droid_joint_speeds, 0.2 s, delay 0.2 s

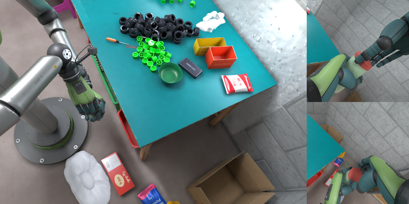R joints 81 1 -100 97 49 -101 121, 475 86 184, 0 -1 -100, 91 -41 0, 43, tips 27 19 124, 19 79 125, 2 76 125, -12 71 122, -27 73 109. L joints -6 22 -27 103 3 0 98, 492 49 123, 39 -92 -10, -92 -39 -3, 6, tips 16 -33 122, 20 -59 123, 4 -48 122, -12 -51 119, -28 -68 108. Camera 782 -126 953, -12 41 -91, 86 49 10

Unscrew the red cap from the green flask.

[0.01, 0.22, -0.01, 0.21, -0.17, 0.40, -0.58, 0.72, -0.010, 0.000, -0.005, 0.000, 0.000, 0.000, 0.000, 0.000, 0.000, 0.000, 0.000, 0.000, 0.000, 0.000, 0.000, 0.00, 0.00, 0.00, 0.00, 0.00, 0.00, 0.00, 1.00, 0.001, 0.005, 0.004, -0.003, -0.007, 0.005, 0.005, 0.003, 0.001, 0.004, 0.007, -0.003, 0.000, 0.000, 0.000]
